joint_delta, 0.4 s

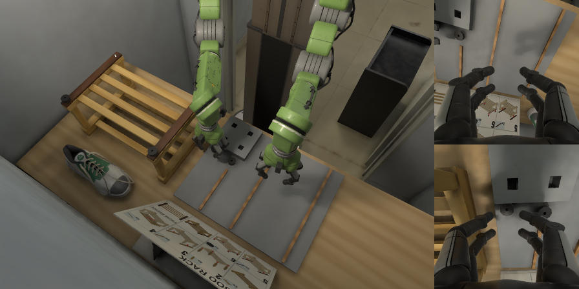R joints -33 -8 37 69 138 122 80, 417 17 57, 0 0 -100, -1 100 0, 43, tips 18 -29 147, 18 30 147, -18 30 146, -18 -29 146. L joints 12 -19 59 78 104 165 18, 438 275 190, 0 0 -100, -26 97 1, 43, tips 18 30 147, 18 -29 147, -18 -29 147, -18 29 146. Torso joints 828. Base. Camera 822 372 1024, -38 -31 -87, -57 82 -4

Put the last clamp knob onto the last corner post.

R498521449483542426544499t500500500i500501500m500500500 L500500500500500500500501t500501500i500500500m500500500r500499500 B500500500
